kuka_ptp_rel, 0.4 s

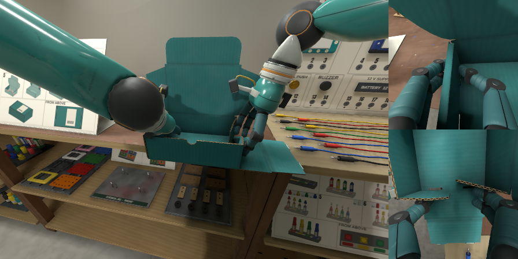R joints 80 48 -75 86 92 -68 60, 507 -104 876, 2 24 -97, 99 -12 -1, 68, tips 0 -43 146, 12 42 146, -12 42 146. L joints 88 40 -105 103 -159 72 9, 575 117 868, 81 11 -58, -7 -96 -27, 4, tips 0 16 143, 12 -7 147, -12 -3 145. Torso joints 486. Base. Head 3 29. Camera 199 4 1070, 88 4 -48, 5 -100 0

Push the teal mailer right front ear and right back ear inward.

R: PTP_REL {A1 3.38, A2 -8.96, A3 -1.16, A4 -6.19, A5 -1.86, A6 -3.11, A7 4.14}
R: GRIP(75.4)
R: SET_thumb({thumb_x 0.0, thumb_y -1.1, thumb_z -1.2})
R: SET_index({index_x 0.0, index_y 1.2, index_z 0.2})
L: PTP_REL {A1 0.01, A2 0.03, A3 -0.09, A4 -0.02, A5 -0.11, A6 -0.20, A7 -0.16}
L: GRIP(0.0)
L: SET_thumb({thumb_x 0.0, thumb_y -1.0, thumb_z -0.5})
L: SET_index({index_x 0.0, index_y 1.3, index_z -1.0})
L: SET_middle({middle_x 0.0, middle_y 1.9, middle_z -1.1})
